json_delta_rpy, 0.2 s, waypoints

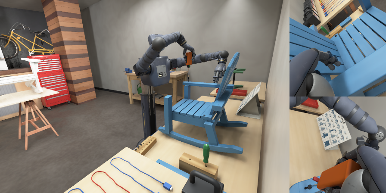R 327 132 575, 2 -2 -100, 54 84 -1, 37, tips 19 20 124, 20 71 125, 5 73 125, -13 67 123, -28 67 109. L 564 183 397, 1 0 -100, -20 98 0, 74, tips 15 -2 124, 24 -91 126, 6 -91 125, -10 -40 66, -21 -39 60. Base. Camera 1070 -1007 664, -74 60 -30, 65 76 -7

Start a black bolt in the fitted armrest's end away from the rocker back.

{"right": {"position": {"x": 0.1, "y": 1.2, "z": -1.1}, "grip": 0.23, "thumb": {"thumb_x": -0.7, "thumb_y": 32.0, "thumb_z": -10.0}, "index": {"index_x": -0.1, "index_y": -16.9, "index_z": -4.8}, "middle": {"middle_x": -0.4, "middle_y": -14.5, "middle_z": -5.2}, "ring": {"ring_x": 0.4, "ring_y": -0.7, "ring_z": -0.2}, "little": {"little_x": 0.1, "little_y": -0.1, "little_z": 0.0}}, "left": {"position": {"x": -0.1, "y": -0.2, "z": 0.1}, "grip": 0.76, "thumb": {"thumb_x": -0.1, "thumb_y": -0.3, "thumb_z": 0.0}, "index": {"index_x": 0.0, "index_y": 0.1, "index_z": 0.0}, "middle": {"middle_x": 0.0, "middle_y": 0.2, "middle_z": 0.0}, "ring": {"ring_x": 0.0, "ring_y": -0.1, "ring_z": 0.1}, "little": {"little_x": 0.0, "little_y": 0.0, "little_z": -0.1}}}
